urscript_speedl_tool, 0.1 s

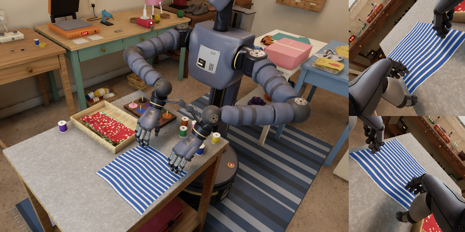R -48 698 780, 1 100 3, -51 3 -86, 62, tips 15 8 125, 21 85 126, 4 85 125, -13 85 121, -27 87 109. L 77 699 656, 2 100 2, 83 -3 56, 61, tips 15 -9 124, 21 -84 125, 4 -85 125, -13 -84 122, -28 -87 109. Base. Camera 1525, 4 59 81, 100 -7 0

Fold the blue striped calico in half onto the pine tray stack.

speedl(in_tool([-0.027, 0.107, -0.010, 0.00, 0.00, 0.00]), a=5) # right
rq_move(99) # right
set_thumb([0.000, 0.000, 0.000]) # right
set_index([0.000, 0.000, 0.000]) # right
set_middle([0.000, -0.015, 0.000]) # right
set_ring([0.000, 0.000, 0.000]) # right
set_little([0.000, 0.000, 0.000]) # right
speedl(in_tool([-0.019, -0.109, -0.008, 0.04, -0.02, -0.05]), a=5) # left
rq_move(93) # left
set_thumb([0.000, 0.000, 0.000]) # left
set_index([0.000, 0.000, 0.000]) # left
set_middle([0.000, 0.000, 0.000]) # left
set_ring([0.000, 0.000, 0.000]) # left
set_little([0.000, 0.000, 0.000]) # left
set_base([0.000, 0.000, 0.00])
